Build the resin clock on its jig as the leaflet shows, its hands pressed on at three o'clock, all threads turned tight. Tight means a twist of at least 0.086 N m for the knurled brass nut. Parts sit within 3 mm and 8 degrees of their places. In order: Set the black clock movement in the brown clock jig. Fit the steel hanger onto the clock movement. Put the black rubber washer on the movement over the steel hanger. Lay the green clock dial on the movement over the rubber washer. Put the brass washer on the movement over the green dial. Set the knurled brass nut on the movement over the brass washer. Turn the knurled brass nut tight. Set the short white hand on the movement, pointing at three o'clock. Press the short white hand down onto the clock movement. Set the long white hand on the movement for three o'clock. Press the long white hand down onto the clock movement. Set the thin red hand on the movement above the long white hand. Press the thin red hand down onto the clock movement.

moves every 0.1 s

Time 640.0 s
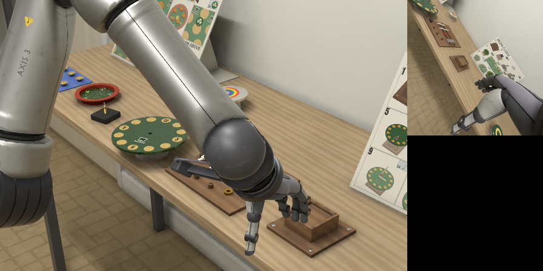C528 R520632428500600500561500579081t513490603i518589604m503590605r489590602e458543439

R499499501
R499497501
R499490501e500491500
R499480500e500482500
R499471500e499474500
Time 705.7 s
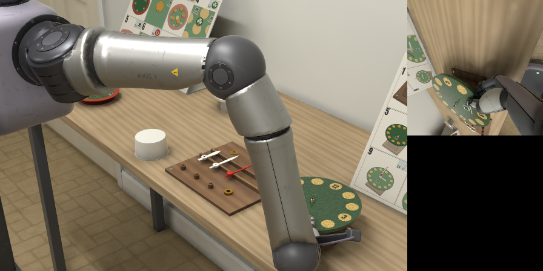C528 R543671484519487597504599512000t512534604i519547605m505547604r492537546e508584457

R499504501
R499502501
hold
Rt505539473
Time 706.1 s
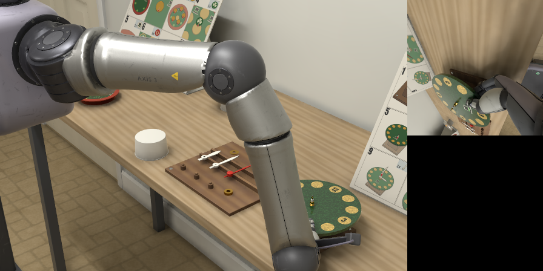C528 R542672484519487597504599512000t512534604i519547605m505547604r492537546e508585456

hold
hold
hold
hold
Rt502522490i499489496m500490495
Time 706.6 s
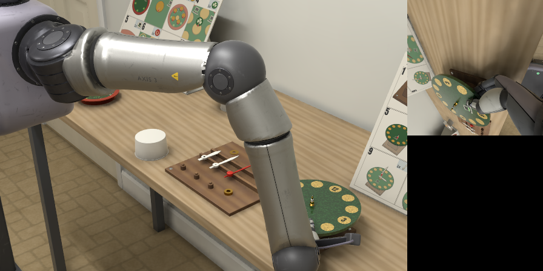C528 R542672484519487597504599512000t512534604i519546605m505547604r492537546e508585456

Rt501500500i500499500m500499500
Rt500499500i499502500m499501500
Rt499498500i499503500m499503500
Rt499498499i500504500m500504500
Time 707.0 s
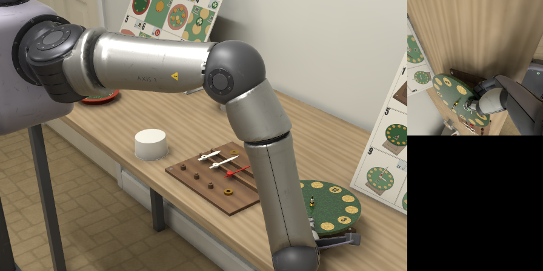C528 R542672484519487597504599512005t512531605i519549605m505548605r492537546e508585456

Ri500503500
Rm500502500
Rt500497500i500499500m500499500r500499503
Rt501490500i501507500m500507500r500499504
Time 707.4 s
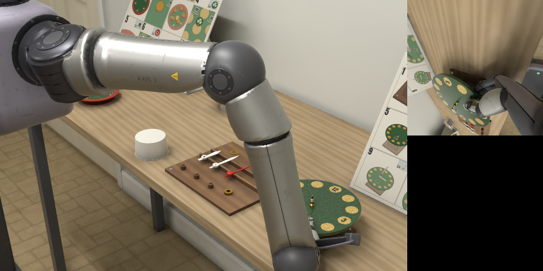C528 R542672484519487597504599512010t512529604i519551605m505551605r492536547e508586456

Rr500499504
Rr500499505
Rr500499504
Rr500499504
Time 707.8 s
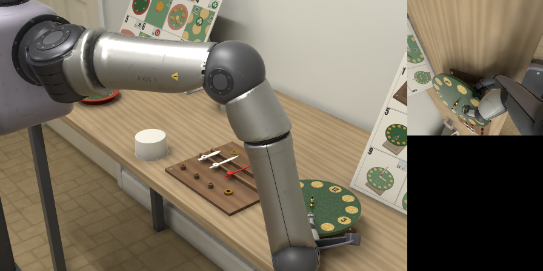C528 R542672484519487597504599512025t513520604i520558605m505558605r492535553e508586456

hold
Rm500501500
hold
R499499498
R498500494
R496499487
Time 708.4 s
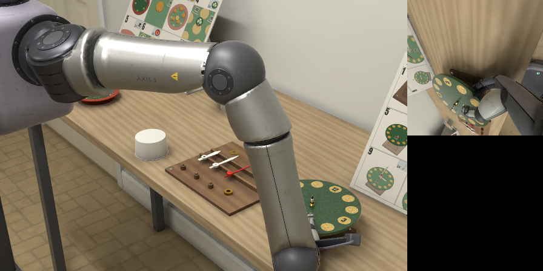C528 R542672483519487597504599512026t513520604i520558605m505559605r492534555e508586456

R494499479
R493494473
R492486470
R492472473
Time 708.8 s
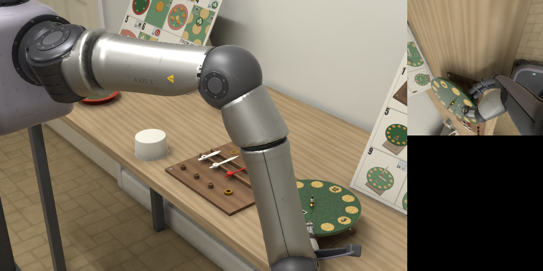C528 R541671475519487597504599512026t513520604i520558605m505559605r492534555e506586453

R494457480e501470510
R496451489
R498454495
R499467499
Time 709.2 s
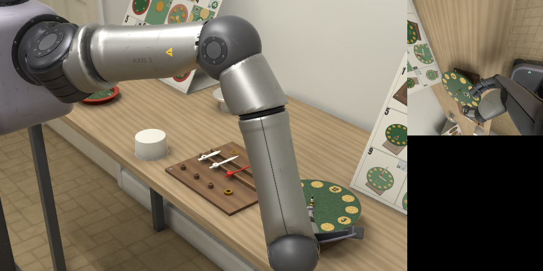C528 R540657470519488597504599512026t513520604i520558605m505559605r492534555e507575457

R500481500
R500492500
hold
hold
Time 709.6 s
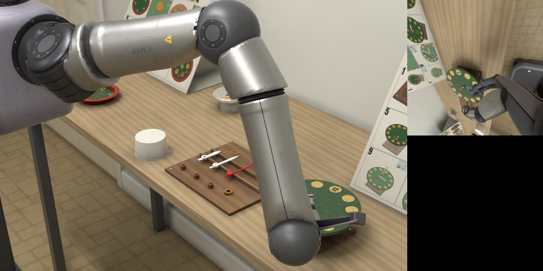C528 R540652469519487597504599512026t513520604i520558605m505559605r492534555e506572459

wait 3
Rt500499501i500502501m500499500
Rt500493502i499509502m500493497
Rt500483502i497520502m499480481
Rt500475499i496525498m500480468
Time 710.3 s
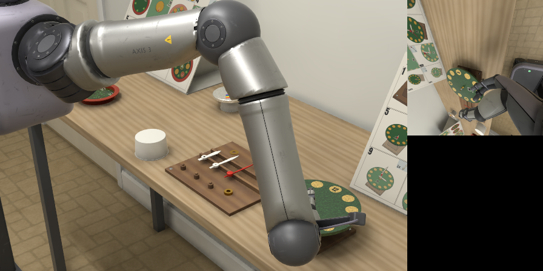C528 R540652469519487597504599512039t512508606i518574608m505544593r492534555e506572459

Rt500478497i495520496m500488468
Rt500486497i495510497m501498479
Rm501500490
Rm500499495
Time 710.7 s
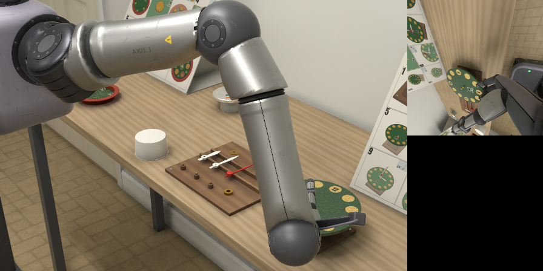C528 R540652469519487597504599512060t512490603i513588604m505537565r492534555e506572459

Rm500499497
hold
R499497502500498497500t500508500i500493501
R499493505501494492500t500514496i500489497
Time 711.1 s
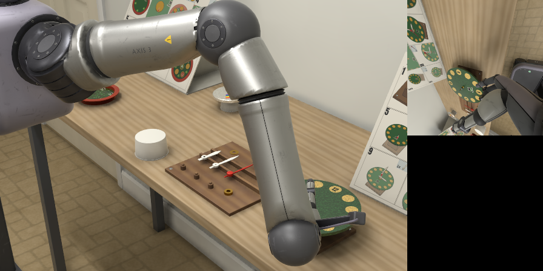C528 R540652470518487597506599513053t512495604i513584605m505536562r492534555e506572459

R499490514503487484500t500515489i500485489
R497488526505479474500t500512488i500488487
R496489541507471464500t501511491i501490491
R494491555508465456500t501511496i501490497e502508500
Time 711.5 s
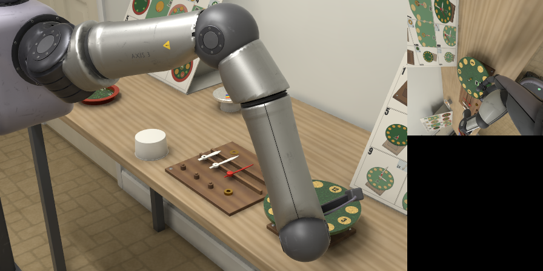C528 R537648479488479597531592524027t513512592i513567592m505536562r492534555e506572457

R492494565508462451500t501509498i501490499e506510506
R491496571509461449500t500505499i500494499
R489499574509460449500t500501500i500496500
R488501576509460449500
